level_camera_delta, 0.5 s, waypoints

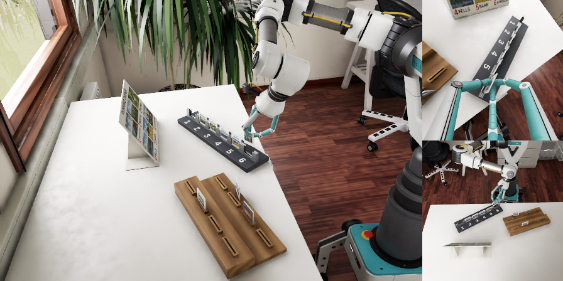R 90 636 936, -33 87 36, 78 3 63, 0, tips 0 -8 199, 4 3 199, -5 3 199. Camera 744, -3 57 82, 100 5 0

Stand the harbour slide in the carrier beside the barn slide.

R520498516501501500507t501513495i487489493m513489493
